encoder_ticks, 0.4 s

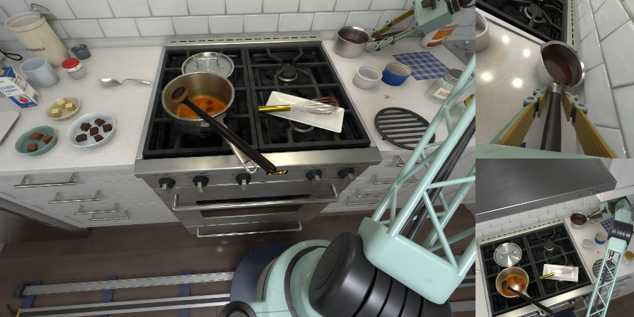R joints 39 54 66 44 71 27, 918 -433 38, 37 54 -75, 91 -4 42, 41. Torso joints 20. Camera 49 206 524, 53 -3 -84, -6 -100 0
2491,2659,2797,2547,2858,2356,41,20

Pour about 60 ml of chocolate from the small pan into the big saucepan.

2491,2661,2798,2552,2858,2353,1,20
